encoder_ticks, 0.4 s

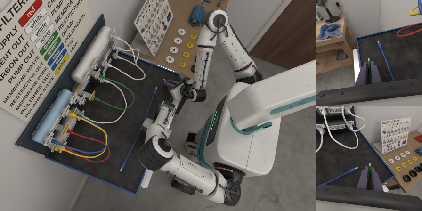R joints 126 17 -126 140 73 -88 -27, 395 -197 48, 58 -40 -71, -57 -82 0, 12. L joints 119 2 -128 110 106 -93 -5, 369 188 17, 9 70 -71, 99 -12 0, 13. Torso joints 392. Base. Camera 343 349 1030, 5 -38 -92, -93 -36 10
3484,2243,610,3639,2879,1046,1740,12,3396,2070,588,3302,3253,987,1990,13,392,0,0,2048

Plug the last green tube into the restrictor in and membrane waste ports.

3502,2260,613,3644,2870,1061,1688,0,3437,2074,604,3324,3250,984,1949,0,391,0,0,2048
